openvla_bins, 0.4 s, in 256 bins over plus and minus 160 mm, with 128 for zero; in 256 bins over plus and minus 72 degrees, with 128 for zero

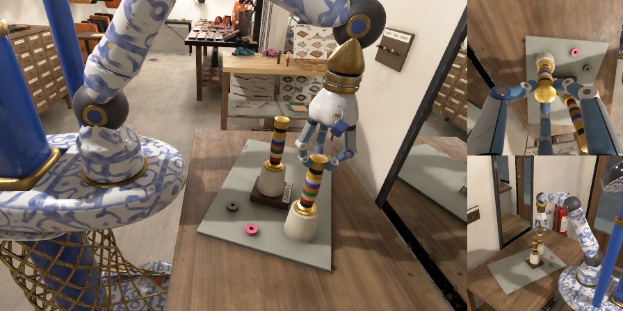R 177 7 544, -6 83 55, -73 -41 55, 33, tips 0 -23 147, 21 12 147, -22 13 147. Base. Camera 1382, 6 -84 -54

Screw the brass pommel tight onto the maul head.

128 129 128 125 178 160 27 128 136 125 121 124 124 136 123 123 128 128 128
